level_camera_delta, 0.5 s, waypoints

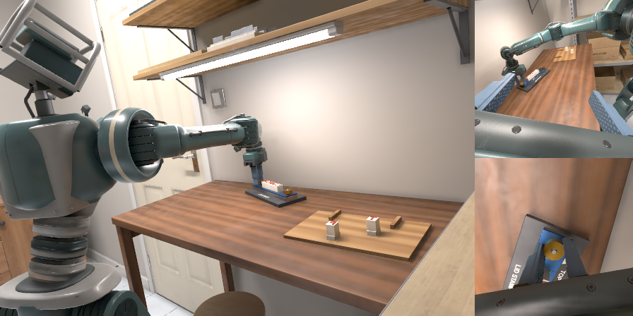R 35 320 1292, 0 100 1, 48 -1 88, 27. L -469 54 1276, 87 20 -46, -50 43 -75, 110. Base. Camera 1266, -2 17 99, 99 15 0

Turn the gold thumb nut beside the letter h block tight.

R501500500500497500518 L500500500 B500500500
